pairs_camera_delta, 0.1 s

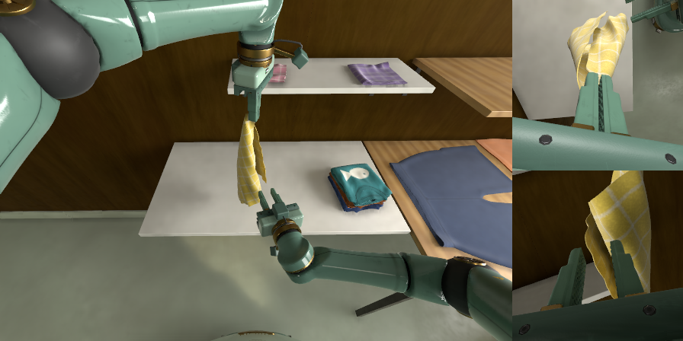R 33 70 598, -29 -59 75, -96 18 -22, 27. L -5 -133 484, -3 66 75, -34 70 -63, 2. Base. Head 0 48. Camera 1444, 0 -67 -74

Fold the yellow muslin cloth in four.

L: position x=+0 y=+0 z=+0 rotation rx=+0.1 ry=+0.1 rz=+0.0 grip=-2 | base forward=+0 left=+0 turn_left=+0.0
